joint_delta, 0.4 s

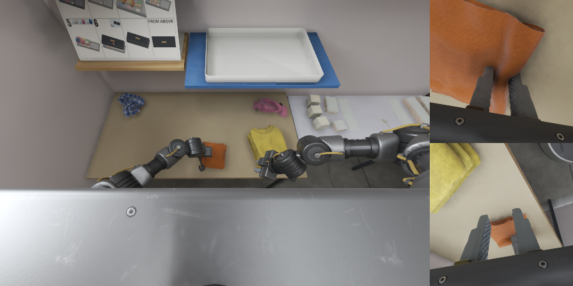R joints 51 46 -104 122 -34 -50 65, 341 -194 911, 26 26 -93, -93 34 -16, 30. L joints 18 9 -49 73 -29 -58 73, 453 55 777, 24 -15 -96, 7 99 -14, 21. Torso joints 942. Base. Head 0 64. Camera 112 0 1617, 44 0 -90, 0 -100 0

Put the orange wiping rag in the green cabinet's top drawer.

R500500500500500500499500 L501497500499500498500494 B500500500 E500500
